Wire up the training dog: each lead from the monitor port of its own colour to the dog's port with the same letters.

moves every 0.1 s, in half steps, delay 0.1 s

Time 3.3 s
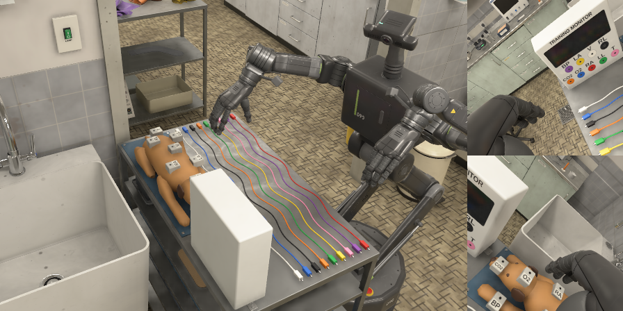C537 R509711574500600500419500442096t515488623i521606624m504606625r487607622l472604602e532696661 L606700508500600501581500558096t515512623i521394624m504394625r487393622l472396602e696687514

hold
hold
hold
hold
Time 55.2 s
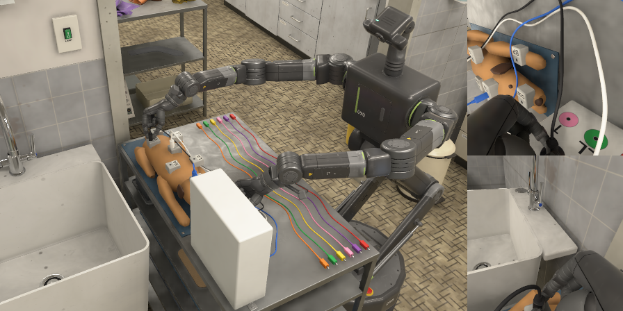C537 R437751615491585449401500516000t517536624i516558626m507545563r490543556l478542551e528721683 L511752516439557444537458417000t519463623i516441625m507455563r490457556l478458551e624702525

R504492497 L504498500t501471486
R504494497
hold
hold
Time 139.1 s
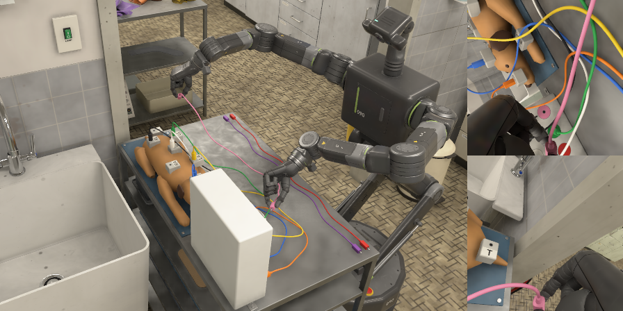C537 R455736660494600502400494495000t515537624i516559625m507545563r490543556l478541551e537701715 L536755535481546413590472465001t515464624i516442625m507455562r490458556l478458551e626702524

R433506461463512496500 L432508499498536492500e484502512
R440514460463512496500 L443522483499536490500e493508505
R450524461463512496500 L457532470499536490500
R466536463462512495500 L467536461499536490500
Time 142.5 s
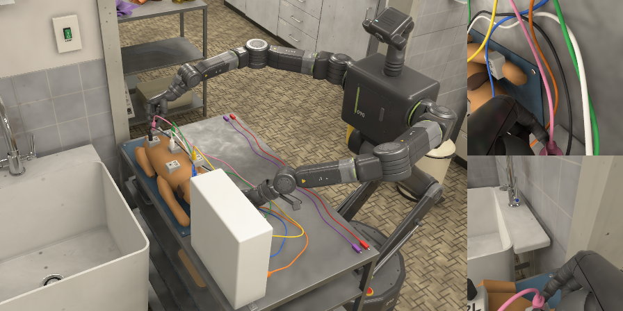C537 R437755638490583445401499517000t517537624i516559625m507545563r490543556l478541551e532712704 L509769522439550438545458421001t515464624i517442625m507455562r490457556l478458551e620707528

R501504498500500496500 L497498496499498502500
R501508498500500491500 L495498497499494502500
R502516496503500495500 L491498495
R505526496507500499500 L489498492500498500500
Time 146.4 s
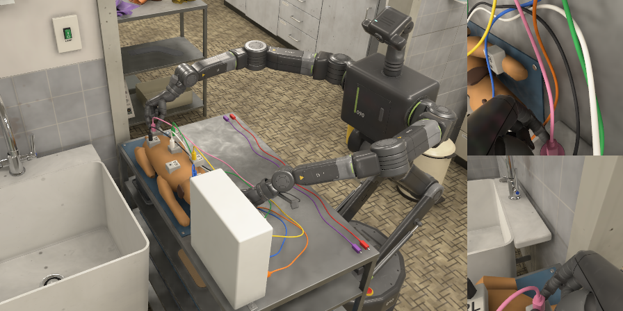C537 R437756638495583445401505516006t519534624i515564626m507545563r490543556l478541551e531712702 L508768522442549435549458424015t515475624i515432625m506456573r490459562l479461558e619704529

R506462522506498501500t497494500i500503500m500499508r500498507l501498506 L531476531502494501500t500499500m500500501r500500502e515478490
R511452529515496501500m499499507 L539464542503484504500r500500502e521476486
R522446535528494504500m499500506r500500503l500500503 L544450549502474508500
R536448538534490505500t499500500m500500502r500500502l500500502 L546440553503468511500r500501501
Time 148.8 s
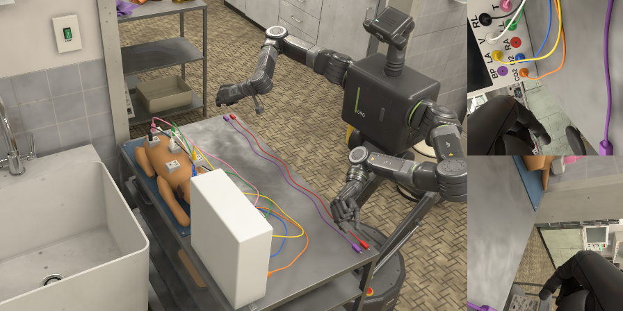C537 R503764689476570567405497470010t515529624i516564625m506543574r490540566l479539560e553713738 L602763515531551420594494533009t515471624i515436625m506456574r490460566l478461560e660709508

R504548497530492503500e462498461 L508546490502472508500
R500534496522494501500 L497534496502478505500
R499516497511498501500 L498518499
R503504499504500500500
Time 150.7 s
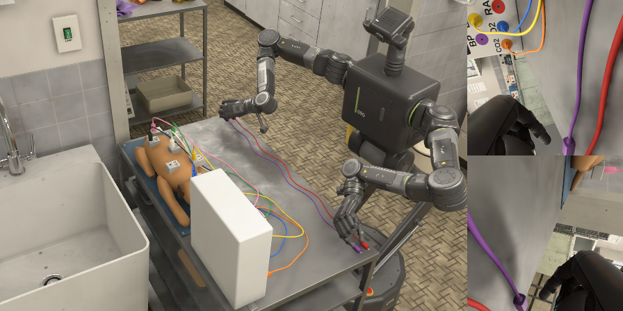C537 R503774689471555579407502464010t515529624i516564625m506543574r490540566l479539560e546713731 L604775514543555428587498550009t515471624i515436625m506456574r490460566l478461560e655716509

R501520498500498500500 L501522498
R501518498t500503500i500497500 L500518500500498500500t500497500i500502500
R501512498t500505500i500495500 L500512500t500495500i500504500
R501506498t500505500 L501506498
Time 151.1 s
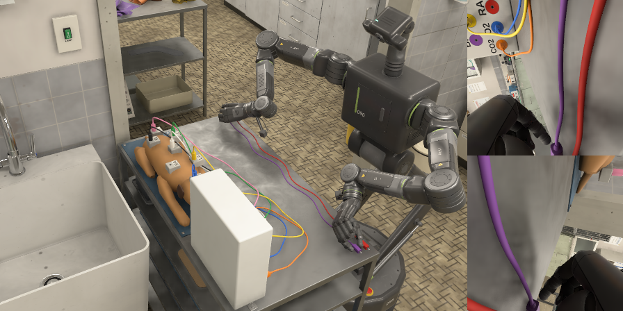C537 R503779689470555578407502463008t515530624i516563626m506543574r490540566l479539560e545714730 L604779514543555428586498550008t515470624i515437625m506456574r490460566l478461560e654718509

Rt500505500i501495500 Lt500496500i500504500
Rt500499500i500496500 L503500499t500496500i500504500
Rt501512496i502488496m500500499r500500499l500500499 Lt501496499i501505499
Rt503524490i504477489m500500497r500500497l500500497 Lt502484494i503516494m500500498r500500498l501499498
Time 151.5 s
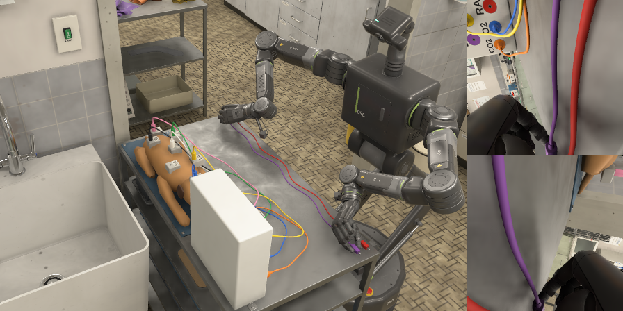C537 R503779689470555578407502463004t515532625i516559626m506543574r490540566l479539560e545714729 L604780514543555428586499550003t514466625i515440626m506456574r490460566l478461560e654718509

Rt504534484i506470483 Lt504472487i505527486m500500497r500500497
Rt504532485m500500497r500500497l501500497 Lt504469485i506530484m500500497l501500497
Ri505470484m500500497r500500497l501501498 Lt504469485i505530484m500500497r500500497l501500497
Rm500500497l501501498 Lt505470486m500500497r500500497
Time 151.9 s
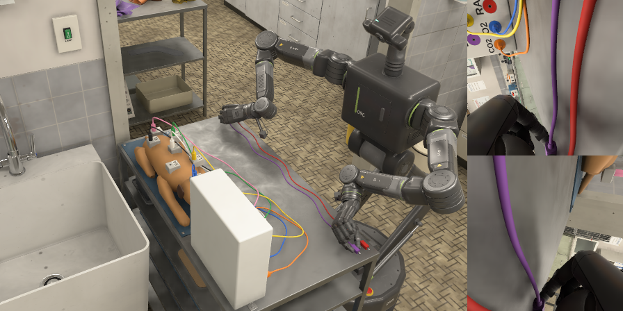C537 R503779689470555578407502463000t515535624i517557625m506543571r490540562l479539556e545714729 L604780513543555428586499550000t514464623i517442625m506456571r490460563l479461557e654718509

Rm500500497r500500497l500500498 Lm500500497r500500497l500500498
R500492500 L503494499m500500497r500500497l500500498
R500480500m500500497r500501497l500500498 L503486499
R502460496496502503500 L503474499498504499500i505530484m500500497r500499497l500499498
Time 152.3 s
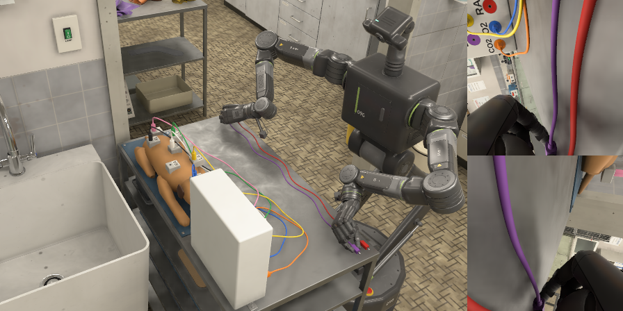C537 R503779689470555578407502463000t515535624i517557625m507544568r490540559l479540554e545714730 L604779514543555428586498550000t514464624i517442625m506456568r490460560l479460554e654717509

R502440492491508504500t505531486m500500497r500501498l500501498 L502464501499508497500
R503432474483514507500 L497456501498516495500m500500497l500499498
R504436447476520510500m500501498r499501498l500501498 L492450498498522495500
R504446422473524512500e456474435 L479454493498526492500t506469485m500499498r499499499e518460496
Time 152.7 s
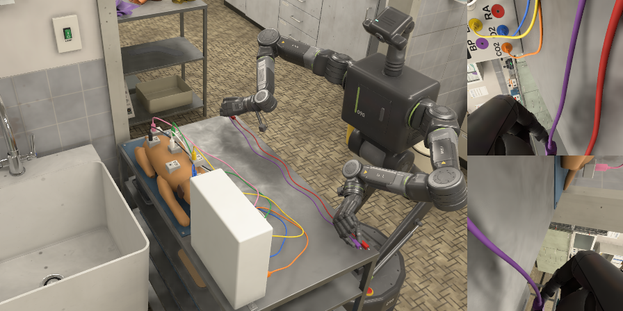C537 R503768685474560575405496470000t515535624i517557625m507544564r490541557l478541552e545712729 L603772514538553424590497543000t514464624i516442625m507456565r490459557l479459552e658712508

R504452409471524511500 L463460489498528492500e513458498
R505454407471524511500e454468413 L450466487498528492500m500499499l500499499
R505456407469524510500e461454413 L446468486498530492500r500499499
R505456412468526512500e469440410 L446470486498528492500
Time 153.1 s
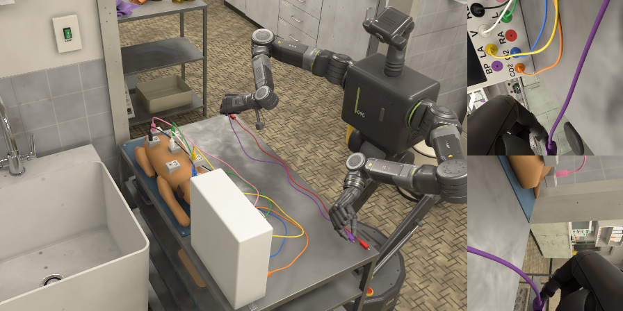C537 R504759667480573565402484488001t515535624i517557625m507545564r490542556l478541551e535705712 L594764511526550417596492525001t514464624i516442625m507455563r490458557l478459551e659705508

R506454410468526512500e479432409 L448468487498528492500e504484502
R508454411471524511500e488430409 L448468487499528493500e509480500
R507454413471524511500e498430412 L448468487499530493500
R508454411468526512500e507426408 L446464486498530492500
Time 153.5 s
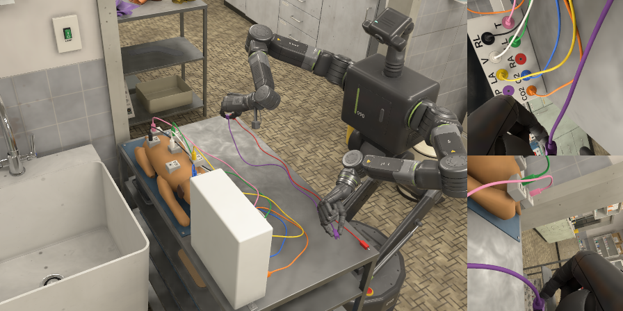C537 R504751648484584552404475510001t515535624i517557625m507545564r490542556l478541551e532690694 L582758508512547413599486506001t515464624i516442625m507455563r490458556l478458551e660700509

R508458411468526512500e512436411 L448470487499530490500
R505458412468524512500e516446420 L446470486498530492500
R505458412468524512500e521452420 L446468486499530493500
R508464411469524510500t506531485m500500499r500501500e522462423 L446468486499528493500
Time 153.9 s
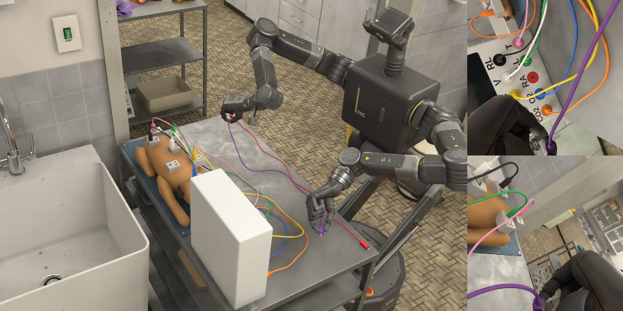C537 R505743629484592535410472533001t515535624i517557625m507545564r490542556l478541551e535679677 L570752505496546411597479485001t515464624i516442625m507455563r490458556l478458551e660696510

R510472407468524512500e518480421 L446466486498528492500
R508482406468524512500e514496424 L446468486498528492500
R506494405468524512500e521496416 L447472485498530492500
R507504408469524510500e523502417 L451480482498530492500
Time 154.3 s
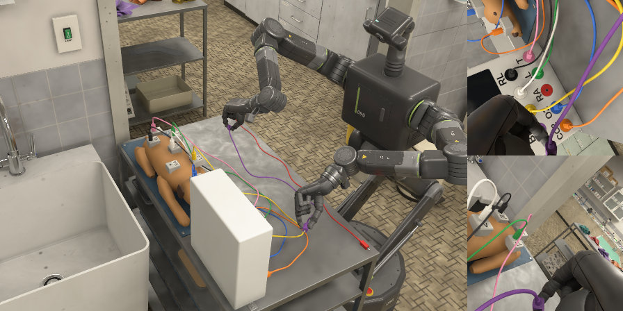C537 R507738609481596518420474554001t516535624i517557625m507545563r490543556l478541551e539676660 L558746502482545413591473467001t515464624i516442625m507455563r490458556l478458551e658692511

R508512406470524513500 L453488477498530492500
R509520409470524513500 L457498474498528492500
R508528411468524512500 L463504473499528493500t507470485r500499500
R507530413468524512500 L467508473498528492500
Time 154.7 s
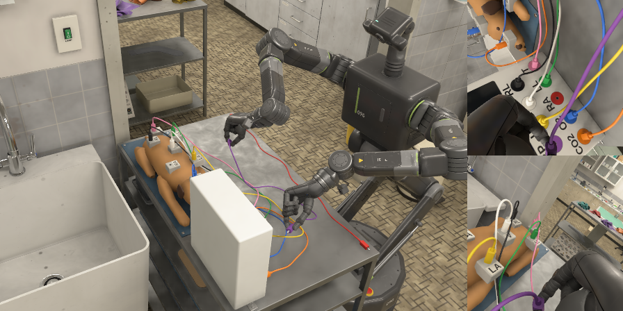C537 R508742589474596501433481572001t516535624i517558625m507545563r490543556l478541551e543681644 L548745497467546417580468450001t515464624i516442625m507455563r490458556l478458551e655690512

R506532414468524512500 L471512473498528492500e485504503
R502538421468524512500 L474514472498530492500e485518499
R492546439468524512500e516558450 L479518472498530492500e486534497
R483550456468524512500e509558464 L477518471498530492500e481540492
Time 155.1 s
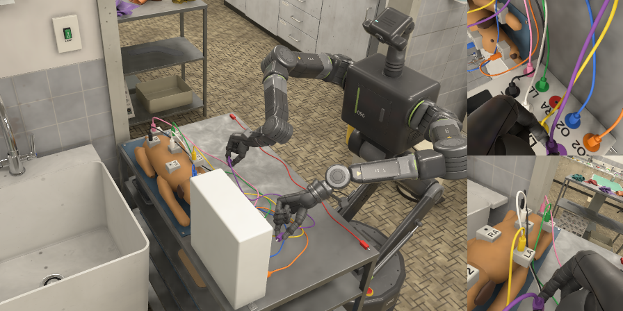C537 R508749571464592486448493585001t516535624i517558625m507545563r490543556l478541551e547691630 L542748491454547425567463436001t518464624i516442625m507455563r490457556l478458551e653693512

R475554475469522510500e498556478 L478520474498528492500t502470486
R474546486471520511500e498542487 L478512479497526494500
R481538494477516508500 L485514485497522494500
R489522496485512506500t503532485i505468483 L491506491497516496500
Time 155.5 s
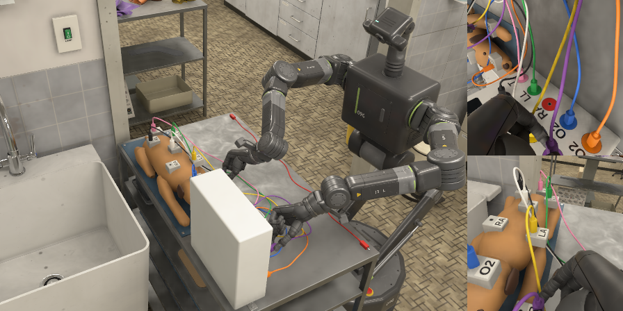C537 R502760565454585474462507592001t516535624i517558625m507545563r490543556l478541551e547700628 L537752486443549434552459425001t519464624i516442625m507455563r490457556l478458551e649702511

R496508500 L497502496t500470486
hold
hold
hold
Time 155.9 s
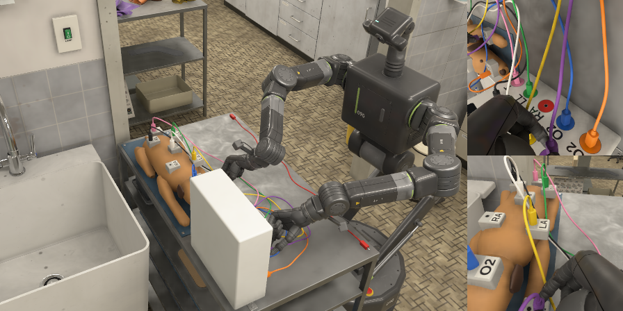C537 R501762564452583473465511593000t514536623i517558625m507545563r490543556l478541551e547701627 L536753484441549436548458423001t518464624i516442625m507455563r490457556l478458551e649703511

hold
hold
R500498504 L502496505
L501496507
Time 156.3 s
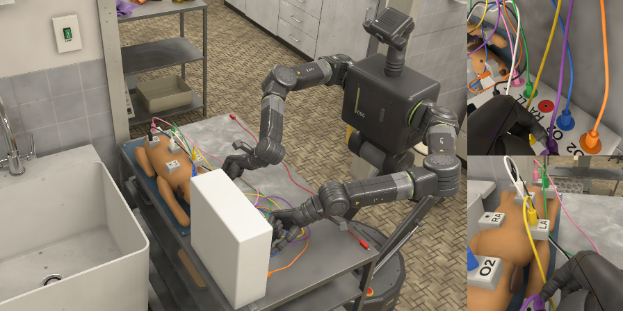C537 R501762564452583473465511593000t513536623i517558625m507545563r490543556l478541551e547701627 L536753485441549436548458423001t518464624i516442625m507455563r490457556l478458551e649703511

Lt499470486
R502496505
L501496503
hold
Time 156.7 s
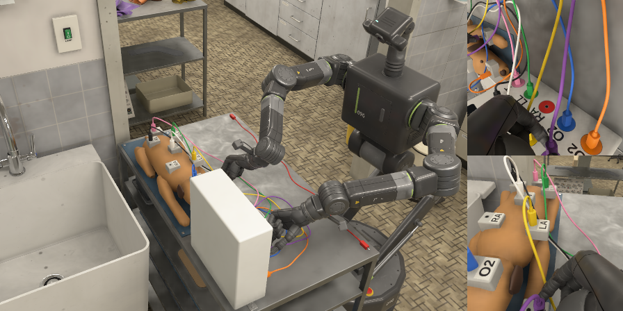C537 R501762564452583473465511593000t513536623i517558625m507545563r490543556l478541551e547701628 L536753485441549436548458423001t515464624i516442625m507455563r490457556l478458551e649703511

R501498503
hold
Lt507470486i506531484
hold
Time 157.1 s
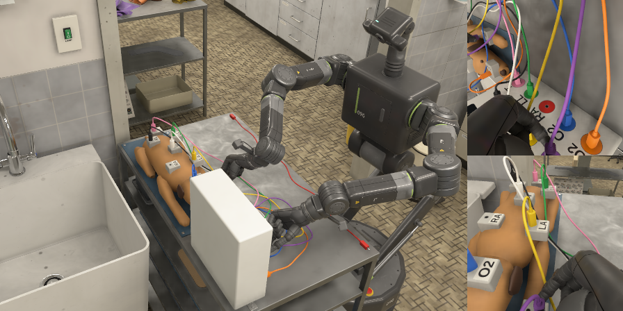C537 R501762564452583473465511593000t513536623i517558625m507545563r490543556l478541551e547701628 L536753485441549436548458423000t510463623i516442625m507455563r490457556l478458551e649703511

hold
hold
R497498501497500501500 L494500503498484504500t510470486i506530484
R491500500 L489502503496474507500
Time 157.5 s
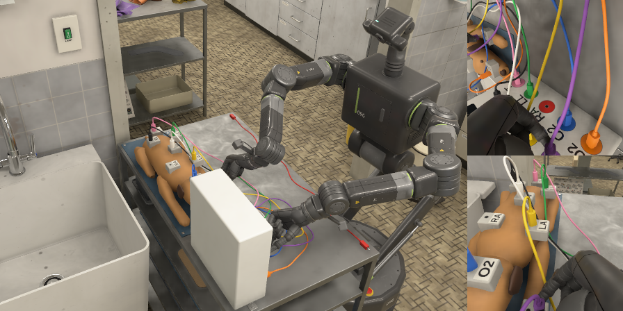C537 R501762564452583472465511593000t513536623i517558625m507545563r490543556l478541551e547701628 L536753485441549436549458423000t511463623i516442625m507455563r490457556l478458551e648702512

R484502500496500500500 L490498506496480507500e479464514
R480504498494500499500 Le489480508
R485502499 L501496503
R489500499496500498500
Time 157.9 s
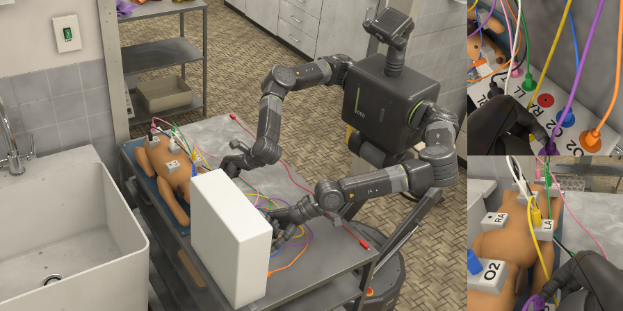C537 R498762563452582470465514593000t513536623i517558625m507545563r490543556l478541551e547702628 L534753485447546428559458431001t513464623i516442625m507455563r490457556l478458551e646697513

R496498500
hold
hold
R500502504 L496496503499504497500
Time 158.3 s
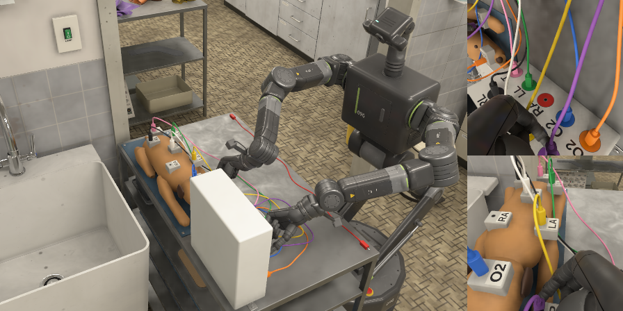C537 R497763563453583469465515593000t513536623i517558625m507545563r490543556l478541551e547703628 L534753485447546428559458430001t514464624i516442625m507455563r490457556l478458551e646697513

R500506504 L493494501501510494500
R501510503 L492494498504512493500
R501510503502500501500 L492496498503512495500
R503508499509500505500 L492496498502510496500
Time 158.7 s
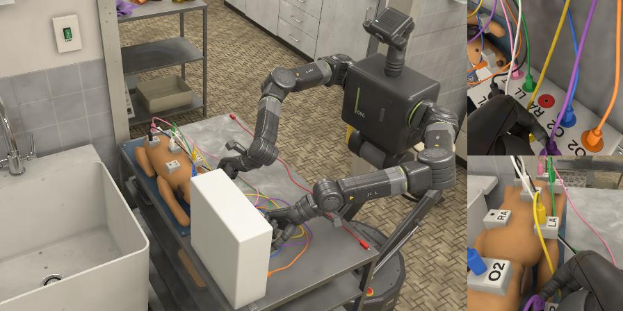C537 R497764563453583469465515593000t513536623i517558625m507545563r490543556l478541551e547704627 L533753484445549432552457426001t514464624i516442625m507455563r490457556l478458551e644702513

R504508497515500506500e523532467 L492496498
R504506497513500505500e519534474 L493496496501506498500
L496496495502508496500
hold
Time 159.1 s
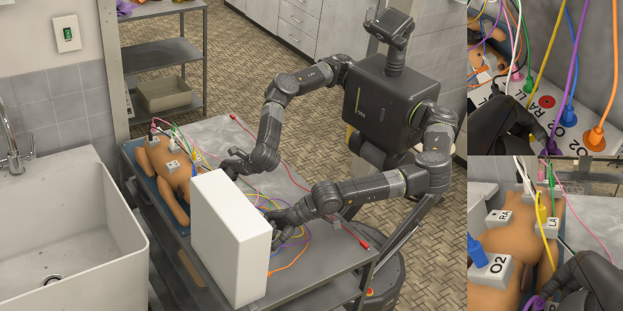C537 R497765562450583476465506593000t513536623i517558625m507545563r490543556l478541551e550708623 L532753483442551436547457423001t516464624i516442625m507455563r490457556l478458551e642704514

hold
L496498500
hold
hold
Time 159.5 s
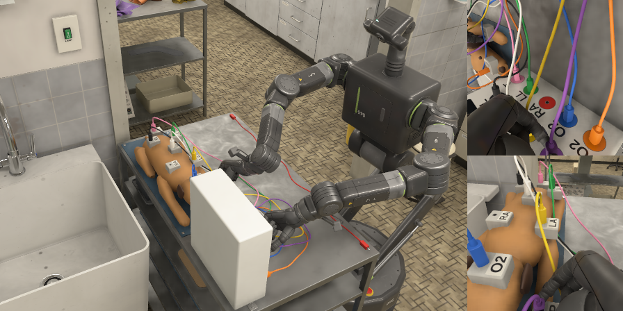C537 R497765562450583476465506593000t513536623i517558625m507545563r490543556l478541551e550708623 L531753483442552438546457422001t516464624i516442625m507455563r490457556l478458551e642705514

hold
R500506504496500495500 L496496498500504500500
R499508506490500492500 L496496495501506498500
R496514507489500492500e480512519 L492496493501508498500
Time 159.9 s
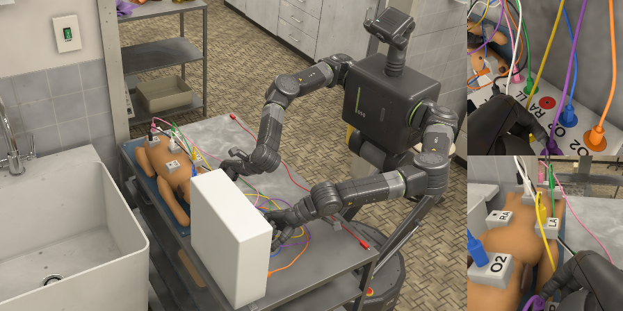C537 R497765563451583474465508593000t513536623i517558625m507545563r490543556l478541551e549707625 L531753483441552439544458421001t517464624i516442625m507455563r490457556l478458551e641706514

R495520504493500492500e489518512 L487496491499508497500
R498526504498500492500e496524500 L486496488500508496500
R497528501502500492500 L486498488501506498500
R496524500504500489500 L490500490498506504500t500470486
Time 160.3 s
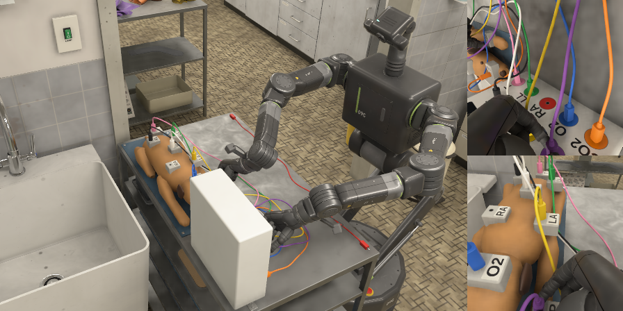C537 R497767563454584471466514593000t514536623i517557625m507545563r490543556l478541551e547710626 L530752482439555443538457418001t519464624i516442625m507455563r490457556l478458551e638708516

R494520499507498488500 L490500490495508509500
R497522496508498498500e512528486 L490498490499508502500
R501522498507500508500e508532490 L488496489503504490500
R502524501499500511500 L486494492505494487500
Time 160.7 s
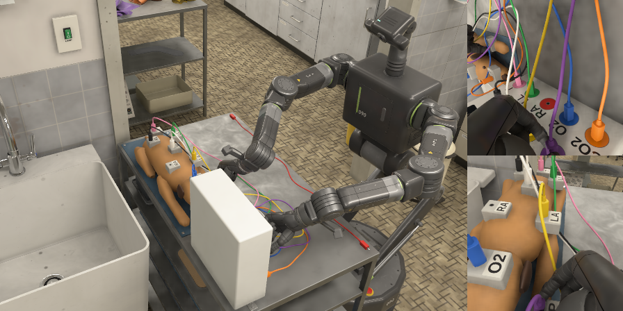C537 R497767563456586474466511593000t514536623i517557625m507545563r490543556l478541551e549713624 L530752482435554447534458416000t519463624i516442625m507455563r490457556l478458551e636709516

R501524503489500508500 L485494494502486492500t500470485
R498522504489500496500 L485498494498486504500
R496520503493498487500 L489500494494492511500
R496518500501498489500 L493500496495498509500
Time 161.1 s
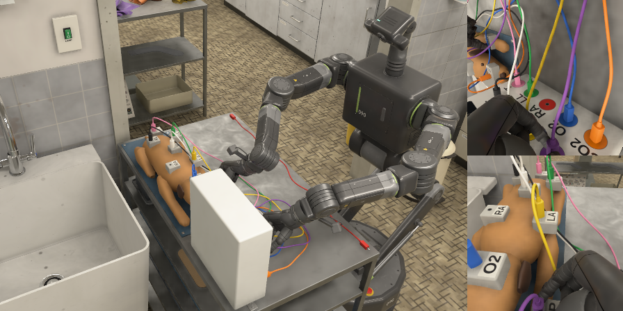C537 R497767563452582469466515593001t514535624i518557625m507545563r490543556l478541551e546713628 L530752482440557443538458418000t519463623i516442625m507455563r490457556l478458551e636708516

R498514499505500496500 L495500497
R498508499504500500500 L498500499498498504500
R499502502502500501500 L501500503496496503500
R499494502499500502500 L504500505496494503500
